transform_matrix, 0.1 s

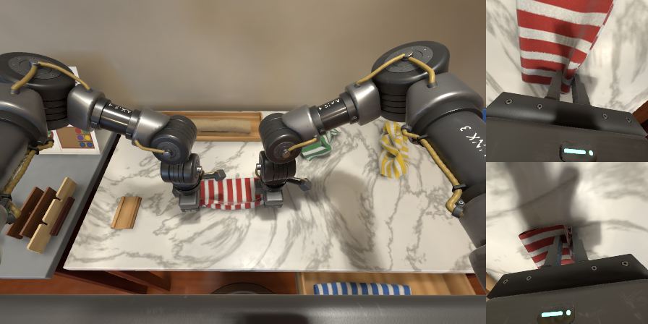R 429 -77 835, 6 0 -100, -100 -6 -6, 20. L 418 142 835, 6 0 -100, -100 -5 -6, 20. Base. Head 0 54. Camera 122 0 1462, 58 0 -81, 0 -100 0
right matrix: 0.060 -0.996 0.062 0.429 -0.998 -0.060 0.002 -0.077 0.002 -0.062 -0.998 0.835; gripper: 0.020
left matrix: 0.055 -0.997 0.058 0.418 -0.998 -0.055 0.004 0.142 -0.001 -0.058 -0.998 0.835; gripper: 0.020
base: 0.000 0.000 0.000
head: 0.001 0.950

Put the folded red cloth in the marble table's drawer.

right matrix: 0.060 -0.997 0.053 0.432 -0.998 -0.060 0.003 -0.076 0.000 -0.053 -0.999 0.833; gripper: 0.016
left matrix: 0.055 -0.997 0.049 0.421 -0.998 -0.055 0.004 0.142 -0.001 -0.049 -0.999 0.834; gripper: 0.016
base: 0.000 0.000 0.001
head: 0.004 0.950
